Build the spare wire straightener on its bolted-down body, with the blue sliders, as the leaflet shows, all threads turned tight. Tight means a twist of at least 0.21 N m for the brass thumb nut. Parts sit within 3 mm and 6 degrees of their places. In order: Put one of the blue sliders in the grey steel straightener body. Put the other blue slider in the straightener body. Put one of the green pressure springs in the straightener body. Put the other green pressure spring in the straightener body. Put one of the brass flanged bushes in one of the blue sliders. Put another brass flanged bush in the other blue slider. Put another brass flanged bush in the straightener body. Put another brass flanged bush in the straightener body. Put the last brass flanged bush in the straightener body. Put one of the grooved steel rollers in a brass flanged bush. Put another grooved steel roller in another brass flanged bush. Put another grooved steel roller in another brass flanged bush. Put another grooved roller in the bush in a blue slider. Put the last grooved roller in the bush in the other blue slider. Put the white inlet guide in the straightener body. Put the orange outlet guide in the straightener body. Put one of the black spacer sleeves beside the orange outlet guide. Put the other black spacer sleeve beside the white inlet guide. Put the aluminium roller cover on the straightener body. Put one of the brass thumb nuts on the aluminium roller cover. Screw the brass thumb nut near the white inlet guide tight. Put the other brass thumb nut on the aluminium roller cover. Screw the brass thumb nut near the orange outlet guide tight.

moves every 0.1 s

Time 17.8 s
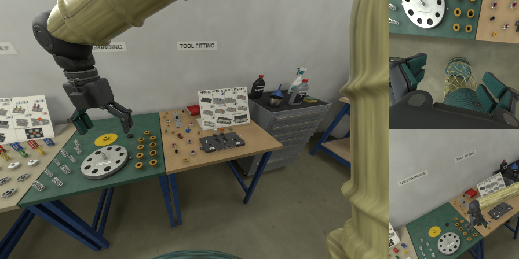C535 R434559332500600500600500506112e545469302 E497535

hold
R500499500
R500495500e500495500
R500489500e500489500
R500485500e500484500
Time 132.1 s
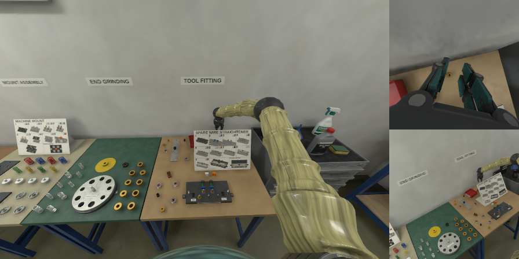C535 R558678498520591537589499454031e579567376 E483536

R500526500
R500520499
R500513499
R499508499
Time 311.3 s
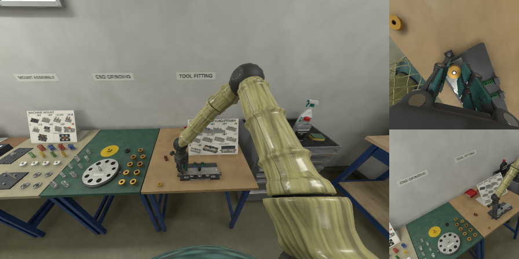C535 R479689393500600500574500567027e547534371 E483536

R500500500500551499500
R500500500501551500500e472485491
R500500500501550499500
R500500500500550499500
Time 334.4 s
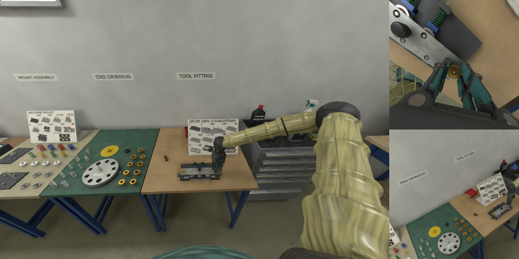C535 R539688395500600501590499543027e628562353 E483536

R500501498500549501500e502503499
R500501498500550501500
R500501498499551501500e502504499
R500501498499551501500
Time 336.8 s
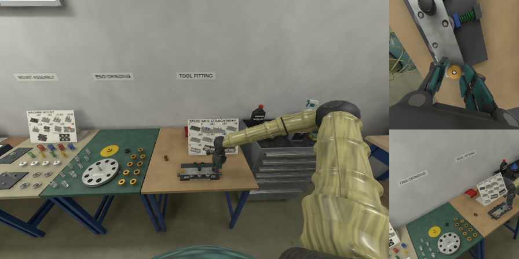C535 R539688395500600501550500587037e628560353 E483536

R500500499500450499500e501501500
R499500499500449499500
R499500500500449500500
R499499500500449500500e499498500
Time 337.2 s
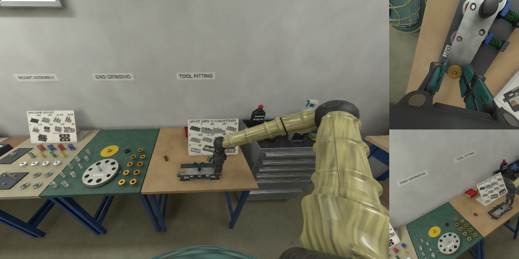C535 R539688395500600501475499597037e627560353 E483536

R500500499500450499500
R500500499500450499500e500499500
R499499500500449500500
R499499500500449500500e500499500
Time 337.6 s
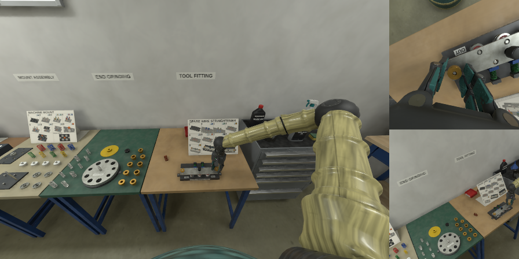C535 R539688395500600501414500551037e627559353 E483536

R499499500500450500500
R500500500500450499500e500498500
R500500500500449499500
R500500499500450500500e500500500
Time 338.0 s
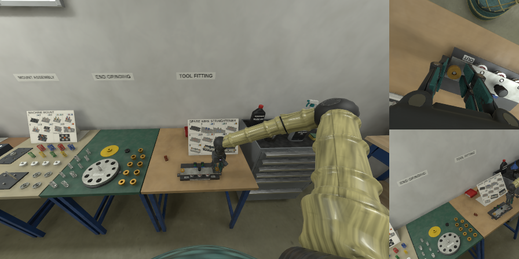C535 R539688395500600501403501476037e626558354 E483536

R499499500500457500500
R500500499500466500500e500500500
R499499500500480500500
R499499499500493500500
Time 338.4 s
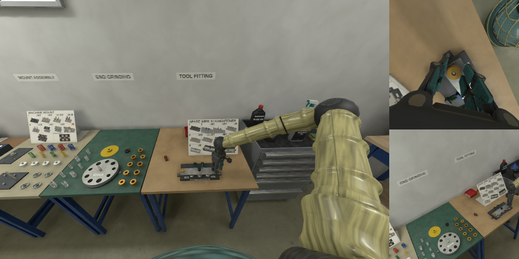C535 R539688395500600501426500433037e626558354 E483536

hold
hold
R500500500500514500485
R500500500500528500500e500502500
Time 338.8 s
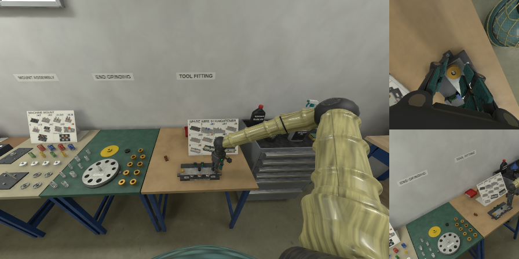C535 R539688395500600501422500437037e626558354 E483536

R499500500500539500500
R499500499500547500500e501503500
R500500499500550500500
R500500499500551500495e502502499
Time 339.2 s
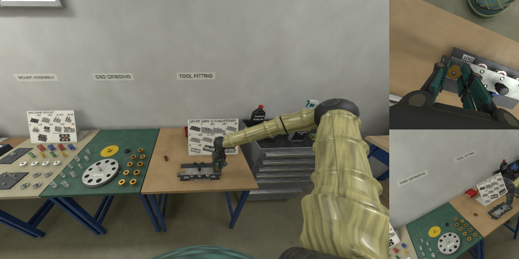C535 R539688395500600501400500500027e626559353 E483536

R500500499500551500500
R500500499500551501500e502503499
R500500499500551501500e502503499
R500500499500551500500e503504499
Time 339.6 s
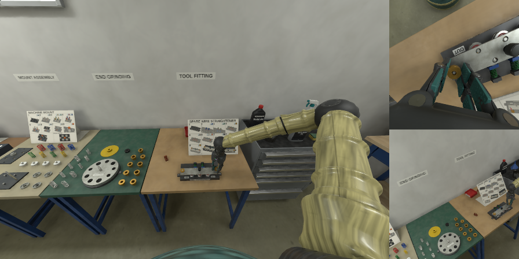C535 R539688395500600501429500570027e627559353 E483536

R500500499500551500500
R500500499500550501500e502503499
R500500499500550500500
R500500499500551500500e502502499
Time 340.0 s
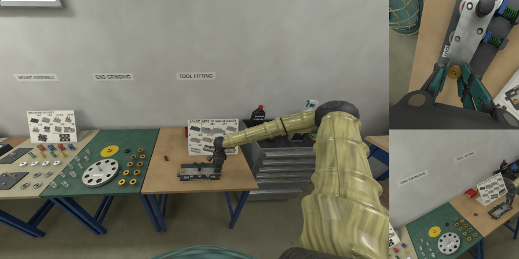C535 R539688395500600501498499600027e627560353 E483536

R500500499500551500500
R500500499500551500500e502503499
R500500499500551500500
R500500499500551501500e502504499
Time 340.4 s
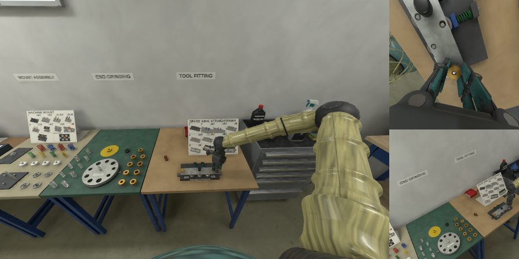C535 R539688395500600501569499572027e628561353 E483536

R500500499500551500500
R500500499500550500500e502502499
R500500499500550500500
R500500499500551500500e503504499
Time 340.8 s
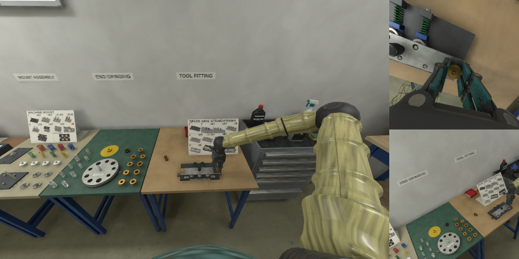C535 R539688395500600501600500503027e628561353 E483536

R500500499500551501500
R500500499500551501500e502503499
R500500499500550500500
R500500499500551500500e502503499
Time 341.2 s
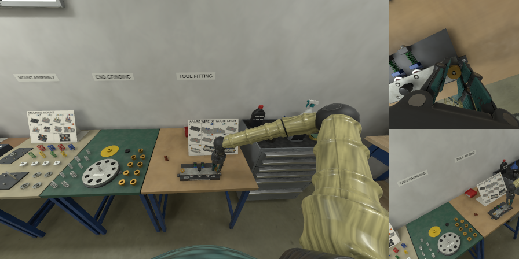C535 R539689395500600501573500432027e629563352 E483536

R500500499500550501500
R500500499500544501500e503503498
R500500499500535500510
R500500499500511500500
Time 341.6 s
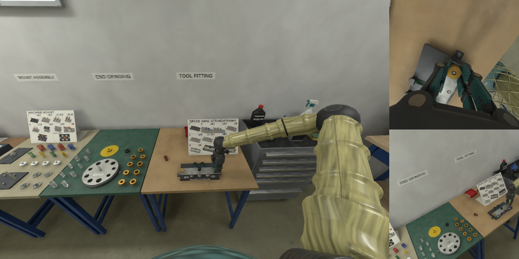C535 R539688395500600501516501401029e629564352 E483536

R499500499500484500500e500500500
R499499500500465500500
R499499500500454500500e500499500
R499499500500450500500
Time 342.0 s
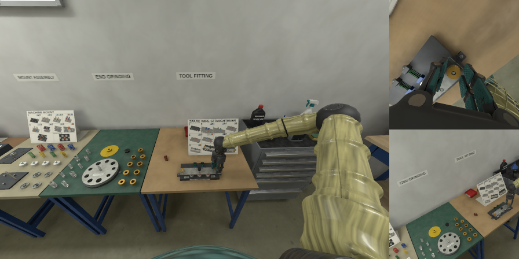C535 R539688395500600501557501418037e629563352 E483536

R500500499500449499500e499499501
R499500500501449499500
R499500500500449500500e498497501
R499499500500449500500
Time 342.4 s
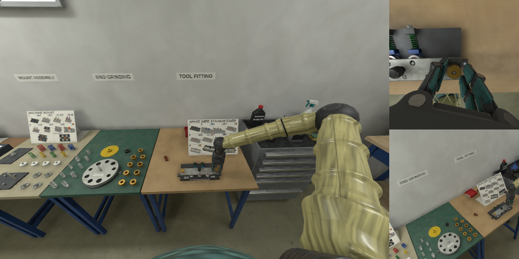C535 R539689395500600501598500482037e629563352 E483536

R500499499500450499500e499497500
R500499499500450499500
R499499500500449499500e499500501
R499499500500449500500
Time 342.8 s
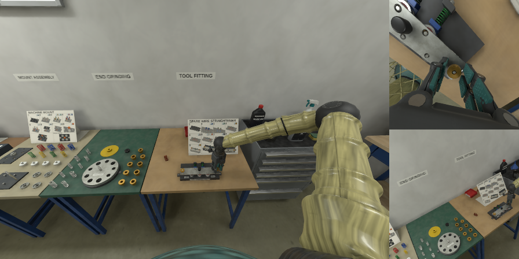C535 R539688395500600501588500548037e628561353 E483536

R500501499500449500500e500500500
R500500500500449499500
R499499500500449499500e498497501
R499499500500450500500
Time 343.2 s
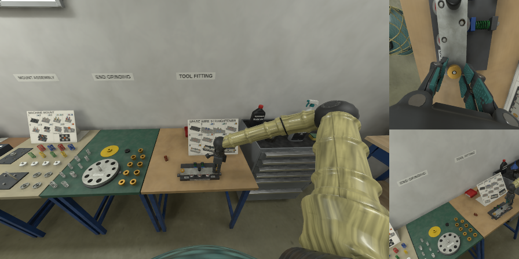C535 R539688395500600501519499598037e627561353 E483536

R500500499500450500500e499498500
R500499500500450500500e500500500
R500500500500449499500
R499500500500449499500e499499501
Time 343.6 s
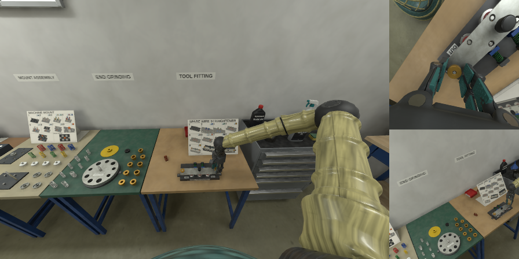C535 R539689395500600501445500583037e627560353 E483536

R499500499500449500500
R500499499500449500500e499499500
R500499499500450500500
R499499500500450500500e499498500
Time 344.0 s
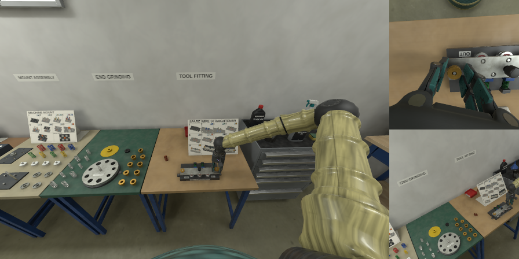C535 R539689395500600500402500521037e626559353 E483536

R499499500500450499500
R499500500500449499500e499500501
R499500500500454500500
R500500499500462500500
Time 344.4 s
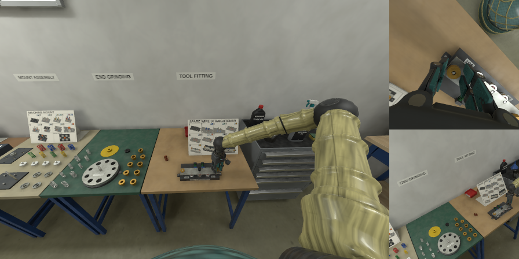C535 R539689395500600501414500449037e626559354 E483536

R500499499500475500500
R499499500500490500500
R499500500
hold
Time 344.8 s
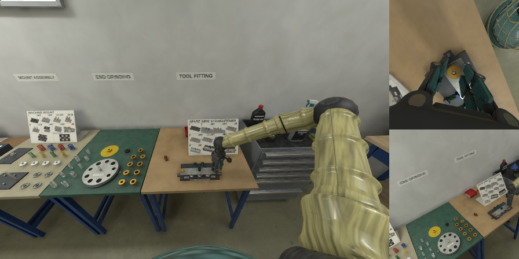C535 R539689395500600501428501431037e625557354 E483536

R500500499500501500485
R500499500500509500500e502503499
R499499500500521500500
R499499500500534500500e502501499
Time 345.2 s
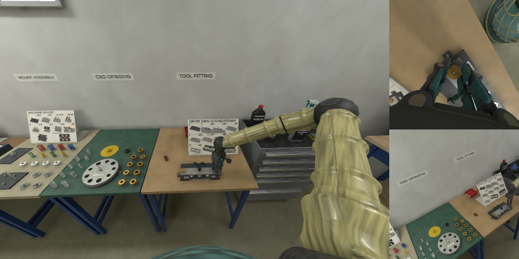C535 R539688395500600500418500443027e626558354 E483536

R499499499500545500500
R500499499501550500500e502502499
R500500499501550500500
R500499500500551501500e502503499
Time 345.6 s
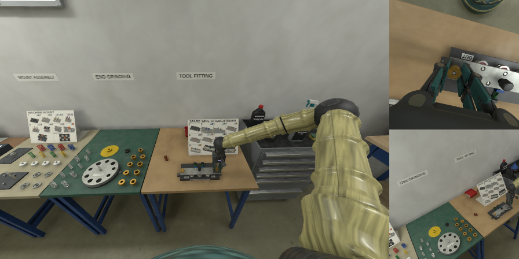C535 R539689395500600501401500511027e626559354 E483536

R500499500500551501500
R500500499500551501500e502503499
R500500499500551500500e503504499
R500500499500551500500
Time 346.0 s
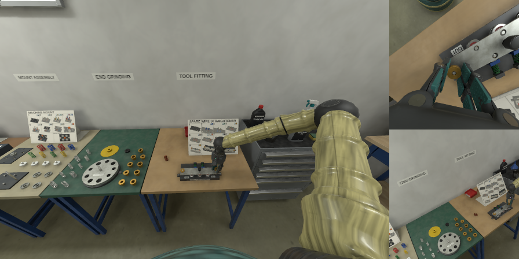C535 R539689395500600501438500578027e627560353 E483536

R500500499500551501500e502503499
R500500499500551500500
R500500499500550500500e502503499
R500500499500550500500
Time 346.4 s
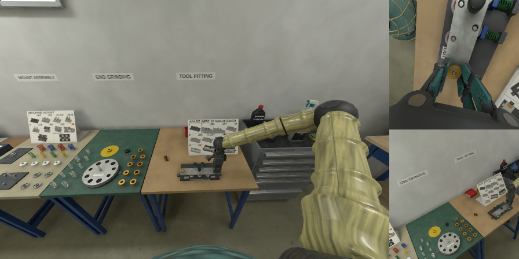C535 R539689395500600501501499600027e627561353 E483536

R500500499500551500500e502502499
R500500499500551500500
R500500499500551501500e504504498
R500500499500551501500
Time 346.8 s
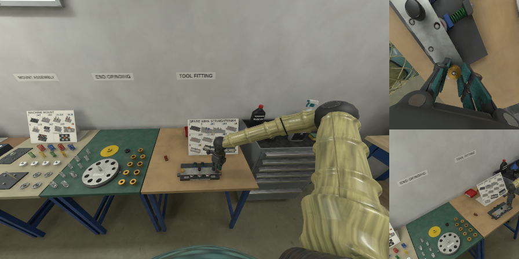C535 R539689395500600501577499564027e628561353 E483536

R500500499500551500500e502502499
R500500499500550500500
R500500499500551500500e502502499
R500500499500551500500
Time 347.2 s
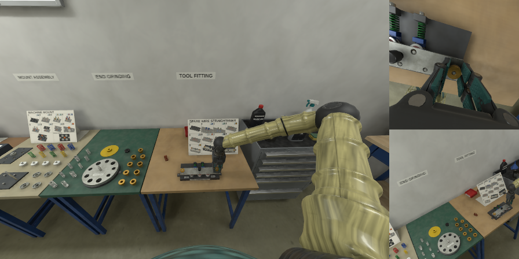C535 R539688395500600501600500491027e628562352 E483536

R500500499500551501500e504504498
R500500499500551501500
R500500499500550501500e504503498
R500500499500550501500
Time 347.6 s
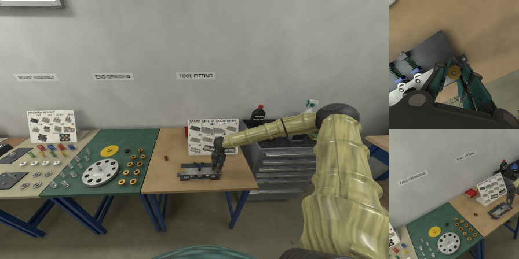C535 R539689395500600501572501430027e629563352 E483536

R500500499500547501500e502503499
R500500499500540500500
R500499499500522500510
R500499499500494500500e501501499
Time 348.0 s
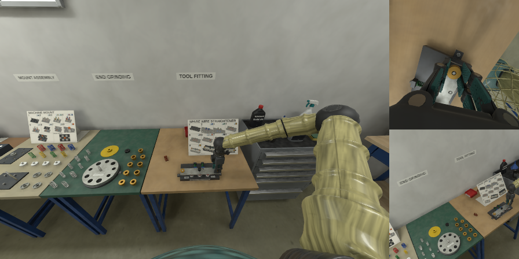C535 R539689395500600501515501401027e629564352 E483536

R500499499500471500500
R499499500500457500500e498499501
R498500500500451499500
R499500500500450499500e497498502
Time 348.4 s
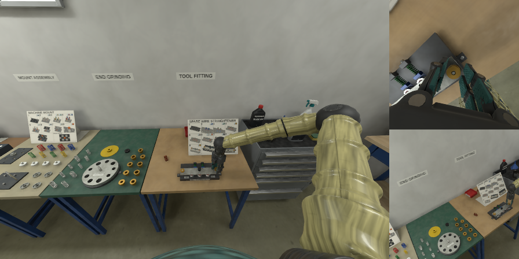C535 R539689395500600501567501426037e629563352 E483536

R499499500500449500500
R500500499500449500500e499498500
R500500499500449499500e500500500
R499499499500450499500
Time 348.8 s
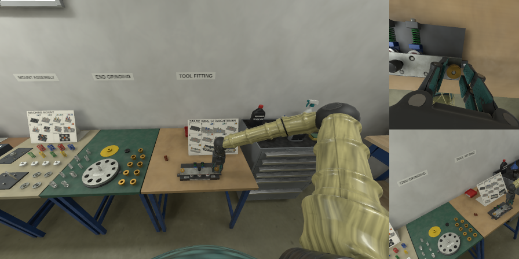C535 R539689395500600501600500494037e629562352 E483536

R499499500500449499500e498497501
R500500500500449499500
R500499500500450500500e499497500
R499499500500449500500e500499500
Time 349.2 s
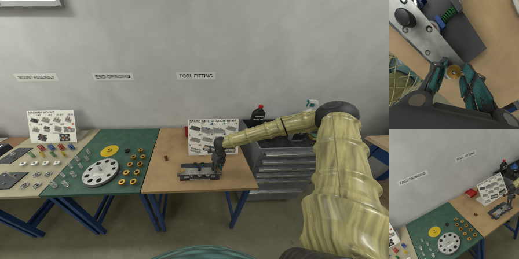C535 R539689395500600501582499558037e628561353 E483536

R499500499500449499500
R499500500500450499500e499499501
R499499500500450500500
R500500499500449500500e499497500
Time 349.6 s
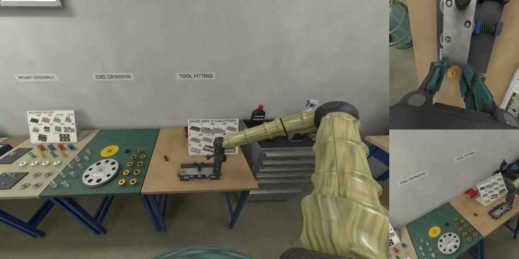C535 R539689395500600501508499600037e627561353 E483536

R500499500500449500500e499498500
R500500500500450499500
R499500500500450499500e499499501
R499499499500449500500
